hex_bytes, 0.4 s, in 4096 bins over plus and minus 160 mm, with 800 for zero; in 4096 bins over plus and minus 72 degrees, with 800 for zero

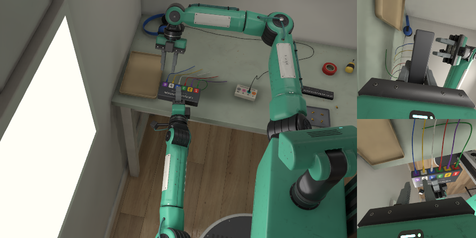R 9 1134 969, -11 86 -49, 98 0 -21, 31. L 52 1197 898, 0 0 100, -1 -100 0, 30. Camera 1314, 4 84 54, 100 -4 0

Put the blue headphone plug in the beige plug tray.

8AF80A9D07FF7FC801DDE800800800800800800FED
